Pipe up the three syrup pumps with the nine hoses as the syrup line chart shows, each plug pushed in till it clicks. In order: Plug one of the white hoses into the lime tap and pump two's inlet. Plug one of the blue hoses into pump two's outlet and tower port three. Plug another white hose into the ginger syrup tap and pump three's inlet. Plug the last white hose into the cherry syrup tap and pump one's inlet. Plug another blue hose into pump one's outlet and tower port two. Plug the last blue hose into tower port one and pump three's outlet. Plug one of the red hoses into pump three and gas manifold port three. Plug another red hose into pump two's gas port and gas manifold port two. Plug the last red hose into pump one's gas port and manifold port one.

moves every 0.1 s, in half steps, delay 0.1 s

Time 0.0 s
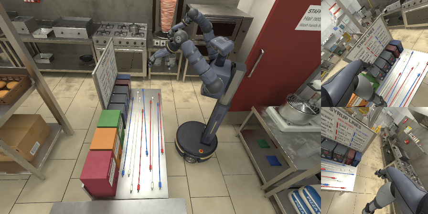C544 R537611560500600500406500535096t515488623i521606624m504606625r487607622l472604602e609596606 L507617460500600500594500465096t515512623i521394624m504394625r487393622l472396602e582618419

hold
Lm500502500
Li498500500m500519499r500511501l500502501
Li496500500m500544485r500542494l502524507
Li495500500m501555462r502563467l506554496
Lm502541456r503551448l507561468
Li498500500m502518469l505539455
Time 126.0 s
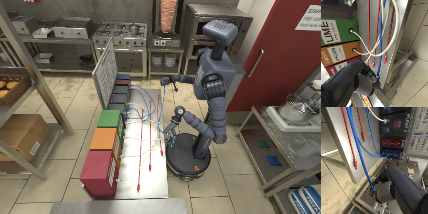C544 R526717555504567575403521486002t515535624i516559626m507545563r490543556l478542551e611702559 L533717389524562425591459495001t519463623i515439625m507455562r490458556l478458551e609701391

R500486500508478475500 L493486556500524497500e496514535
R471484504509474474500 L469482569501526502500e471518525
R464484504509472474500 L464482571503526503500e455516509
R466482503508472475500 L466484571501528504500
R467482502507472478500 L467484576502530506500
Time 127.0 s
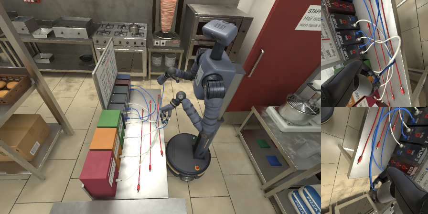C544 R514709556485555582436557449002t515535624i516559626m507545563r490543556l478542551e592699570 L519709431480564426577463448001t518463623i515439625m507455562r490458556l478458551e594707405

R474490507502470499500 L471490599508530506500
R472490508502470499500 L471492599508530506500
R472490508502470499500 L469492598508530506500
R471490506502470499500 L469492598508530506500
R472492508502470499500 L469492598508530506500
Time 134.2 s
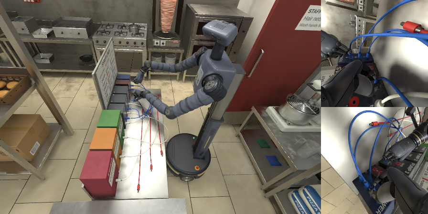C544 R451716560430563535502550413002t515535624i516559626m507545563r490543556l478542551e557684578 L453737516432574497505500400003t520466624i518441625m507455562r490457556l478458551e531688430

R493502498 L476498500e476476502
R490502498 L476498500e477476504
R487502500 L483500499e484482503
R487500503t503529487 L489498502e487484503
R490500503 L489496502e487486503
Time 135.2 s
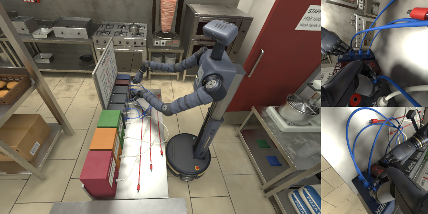C544 R448716560431563535502550413002t515536624i516559626m507545563r490543556l478542551e554683577 L447736516432573496505500400002t522466624i517441625m507455562r490457556l478458551e524681431

R490498503500500500500t505536482i508461476 L493502501t502460478i505531484
R485498505t505538481i508459475 L487502498502500499500t502459476i505532482e489488499
R480496504500496500500t505538480 L485502497500504500500i506533482e483482496
R478498505500494497500i508459475 L479504494500504500500
R477498507500496497500 L478504493500504500500
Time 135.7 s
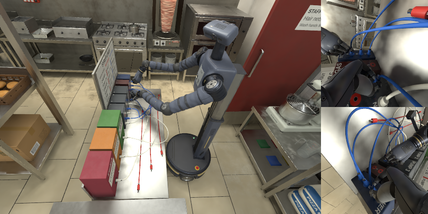C544 R447716560431564534504550413001t514536624i516560626m507545563r490543556l478542551e552682576 L446736516432573498503500400001t524464624i516441625m507455562r490457556l478458551e522679431

R473498505500496497500 L475504490500506500500t499461478
R470498505502494499500 L474504491500506500500
R466498506500494500500t505538479i508459475 L470504489499504498500
R463498506500496500500 L467506486499502498500t496463480i508536479
R464500504500496500500 L465508487498502501500
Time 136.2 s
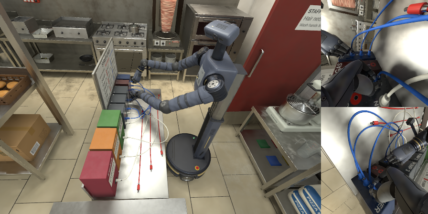C544 R445715561431566530510550414000t516539623i516562626m507545563r490543556l478542551e548680575 L445736515432574503497501400000t528463623i516441625m507455562r490457556l478458551e519674431

R469498503500496500500 L467510486
R469500503 L466510485498500501500
hold
R472502501t502532482 L470510486
R485504497501510507500 L483512493497488500500e504504502
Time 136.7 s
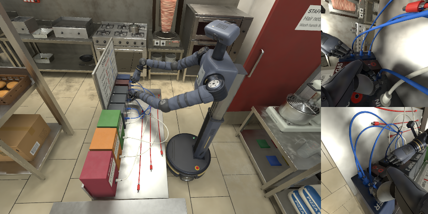C544 R444715561432568528514550414000t519542622i516565627m507545563r490543556l478542551e546678574 L444735515433574505493501400000t531462622i516442624m507455562r490457556l478458551e518672431

R498506494499516511500 L496512501499480498500e515520503
R502506496498514510500 L500510503500482500500e518522506
Rt503534480i509455475
hold
L493508498
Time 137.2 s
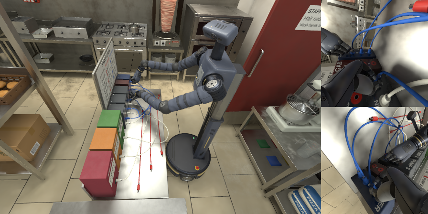C544 R445716561431564534504550414000t518541623i515564626m507545563r490543556l478542551e550681576 L444736515432573498503501400000t529463623i516442625m507455562r490457556l478458551e520675431

R496502498 L494508500
hold
L500508500t494464481i507533481
L516508500t494466482i507531483
R496502498 L534508503t494468484i506530485
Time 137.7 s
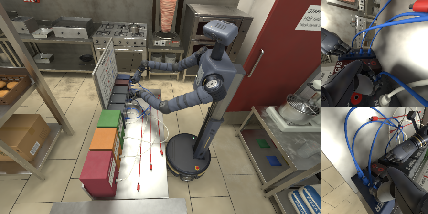C544 R445716561431564534504550414000t517541623i515564626m507545563r490543556l478542551e551681576 L444736515432573498503500400000t528463623i516442625m507455562r490457556l478458551e520676431

R497502497 L542508503500496500500t495469484i506529485
L535504501500494503500t495470485i506529485
L520502501t495471486
Li506528486
L498500501
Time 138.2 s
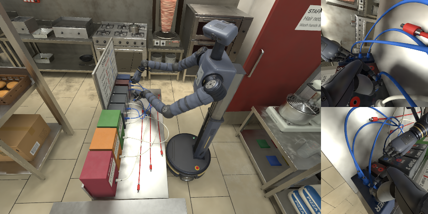C544 R445716561431564534504550413000t517541623i515564626m507545563r490543556l478542551e551681576 L453737516431573496506500400000t527463623i516441625m507455562r490457556l478458551e525682427

Rt505535479i509456476 Lt495472487
hold
hold
R499502498t503526487i506467486 Lt496472487i506527487
R502502499t500508497i501490497
R504502499t500499500i500501500
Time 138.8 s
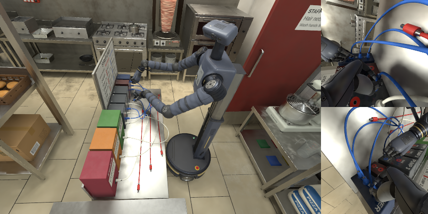C544 R445716561431564534504550413000t517540623i515564626m507545563r490543556l478542551e551681576 L453737516431573496506500400000t528463623i516441625m507455562r490457556l478458551e525682428

R506502500t500498500i500503500
R507502499t500498500i500504500
R510498499t501498500i500504500
R521488500t501498499i500502500
R537476503i500499500
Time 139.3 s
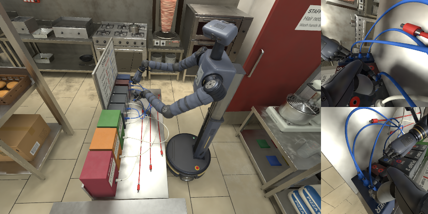C544 R447715561431564534504550413006t517536623i515569626m507545563r490543556l478542551e552682577 L453737516431573496506500400000t528463623i516441625m507455562r490457556l478458551e525682427

R559468507t499495500i500497499m500499505r500500503l500498504 L500500500
R577466513t498495501i500497499m500499506r500499503l500499503
R585478519i500497499m499500507r500498507l501498506 Lt497472487i505527487
R583492526t499497501i500498500m499500506r500499504l501500503
R568498523t499498501m500500505l500500503e564496532
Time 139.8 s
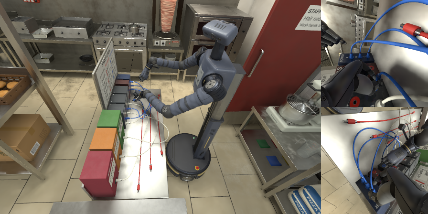C544 R466708564430563534504550413009t516531624i515566625m506544569r490541561l478540556e566681587 L453737516431573496506500400000t528463623i516441625m507455562r490457556l478458551e525682428

R546500516m500499503r500500502l500500502
R522502507m500500502
R505500503r500500502
Rr500500502l501500501
hold
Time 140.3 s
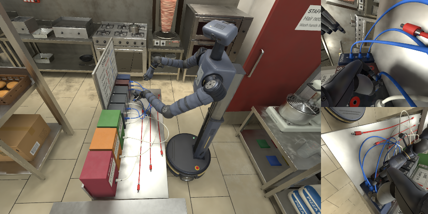C544 R474708567431564534504550413011t515529624i515565626m506543574r490541564l478540558e577680592 L453737516431573496506500400000t528463623i516441625m507455562r490457556l478458551e525683427

Rm500500501 L503500500t498472487
Rr500499501l500500501 L521502500501502504500
L540508500499506508500
R502500499 L547526499499506511500
L544542502501506510500t495475488i505525488
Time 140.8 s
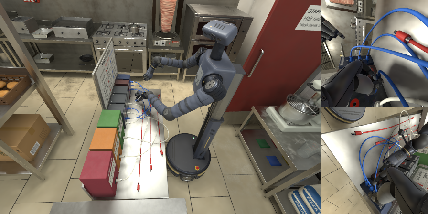C544 R474708567431564534504550413011t515529624i515565626m506543574r490540566l479539560e577680592 L458738516428570498503500400000t529451619i518453621m507455562r490457556l478458551e528686425

L527546501500504506500t490490495i502511494
L510536499t485516508i497486507m499502512r500503510l501503509
L501520502t486514508i497488507
Li498490506
L496500498500500500500i499496503r500500503
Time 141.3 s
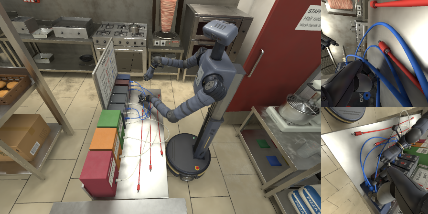C544 R475708567431564534504550413010t515529624i515565626m506543574r490540566l479540560e577680592 L463745517425567501500501400000t527447619i517451623m506457573r490460565l479461559e534691425

Lt488511506i500499502
L496502498t488509505i500500501
Lt488506504i500501500
Lt488505503
Lt488505503
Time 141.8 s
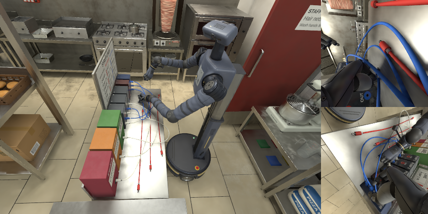C544 R475708567431564534504550413010t515529624i515565626m506543574r490540566l479540560e577680592 L463745517425566501500501400000t527448622i517450625m506457574r490460566l479461560e534691425

L497502497t490505502i500502499
L492490497499498498500t490510502i500498500
L485476495t488518503i499491501
L480460496499496498500t488522502i498486500
L479454497t488521503
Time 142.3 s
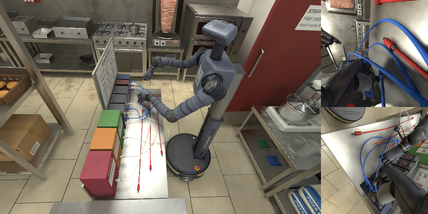C544 R474709567431564534504550413010t515529624i515565626m506543574r490540566l479540560e577680592 L461741516426567499501500400000t526451622i517449624m506457574r490460566l479461560e532690424

L479454497499496498500i499491500
L482464497499496498500
L490480498499498498500
hold
hold
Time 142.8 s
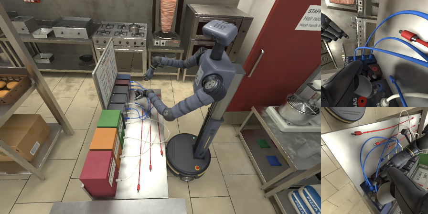C544 R474708567431564534504550413010t515529624i515565626m506543574r490540566l479540560e577680592 L457732516427568497504499400009t515470625i515436625m506457574r490460566l479461560e527685424

L501500502
hold
hold
hold
R499500496497502500500i500499500 L506486482503492500500
R498502491496506501500 L510472462507484502500
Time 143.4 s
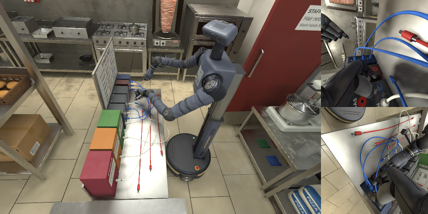C544 R474709567431564534504550413010t515529624i515565626m506543574r490540566l479540560e577680592 L457732515427568496505499400009t515470625i515436625m506457574r490460566l479461560e527685424

R495502485493510501500 L514458443511478504500
R496502483492512499500 L517448428514472504500
R494504481490512501500 L520442419514468504500
R492506478489514502500 L522440418514468504500
R492506478489516502500 L522446415512468505500
